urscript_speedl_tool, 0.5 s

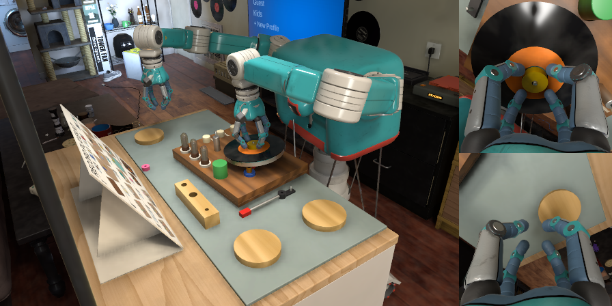R -255 446 1137, 0 100 0, -67 0 74, 30, tips 0 -21 123, 21 0 123, 0 22 123, -22 0 123. L 37 479 908, 7 100 -4, -87 4 -50, 41, tips 0 27 123, 27 0 123, 0 -27 123, -27 0 123. Base. Camera 584, -3 49 87, 100 6 0

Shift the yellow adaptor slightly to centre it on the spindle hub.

speedl(in_tool([0.000, 0.000, 0.000, 0.00, 0.00, 0.00]), a=5) # right
rq_move(194) # right
set_thumb([0.000, 0.000, 0.000]) # right
set_index([0.000, 0.000, 0.000]) # right
set_middle([0.000, 0.000, 0.000]) # right
set_ring([0.000, 0.000, 0.000]) # right
speedl(in_tool([0.000, 0.000, 0.003, 0.00, 0.01, 0.00]), a=5) # left
rq_move(189) # left
set_thumb([0.000, -0.008, 0.000]) # left
set_index([-0.010, 0.000, 0.000]) # left
set_middle([0.000, 0.010, 0.000]) # left
set_ring([0.010, 0.000, 0.000]) # left
set_base([0.000, 0.000, 0.000])
